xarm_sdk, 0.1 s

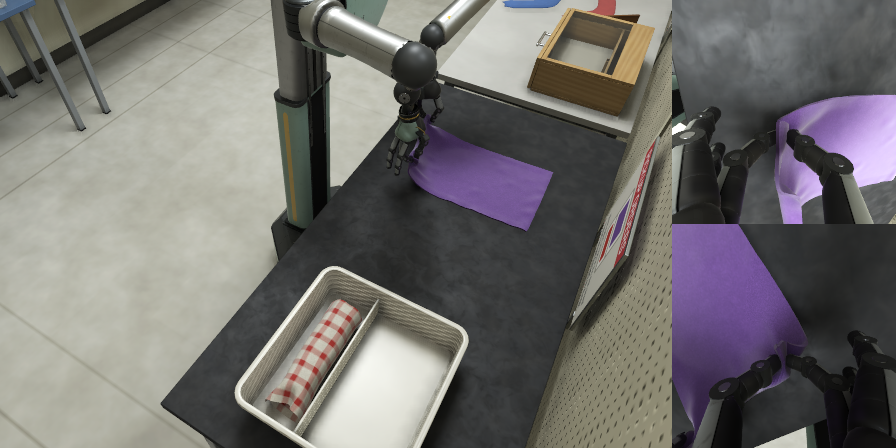R 369 -106 91, 21 0 -98, -48 -87 -11, 1, tips 0 -11 143, 23 78 145, 0 8 145, -23 77 145. L 330 112 89, 23 1 -97, 97 0 23, 0, tips 0 10 146, 23 -77 145, 0 -7 147, -23 -78 145. Base. Camera 756 -1247 1147, -33 56 -76, 86 51 0
right.set_servo_cartesian([369.2, -106.4, 90.8, -173.7, -10.5, -30.2])
right.set_gripper_position(9)
right.move_thumb(0.0, -11.0, 143.2)
right.move_index(23.0, 77.9, 145.1)
right.move_middle(0.0, 8.0, 144.8)
right.move_ring(-23.0, 77.4, 145.2)
left.set_servo_cartesian([330.3, 112.2, 88.8, 166.7, -0.4, 90.3])
left.set_gripper_position(0)
left.move_thumb(0.0, 10.4, 145.9)
left.move_index(23.0, -77.4, 145.1)
left.move_middle(0.0, -7.0, 147.3)
left.move_ring(-23.0, -77.6, 145.2)
base.move(0.0, 0.0, 0.0)

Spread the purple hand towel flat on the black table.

right.set_servo_cartesian([341.7, -105.8, 67.0, -176.0, -10.1, -21.8])
right.set_gripper_position(0)
right.move_thumb(0.0, -2.3, 139.5)
right.move_index(23.0, 77.8, 145.1)
right.move_middle(0.0, -6.4, 137.6)
left.set_servo_cartesian([300.3, 111.5, 63.1, 168.3, -0.1, 90.3])
left.move_thumb(0.0, -3.6, 139.2)
left.move_index(23.0, -77.5, 145.1)
left.move_middle(0.0, 13.5, 137.9)
left.move_ring(-23.0, -78.1, 145.2)
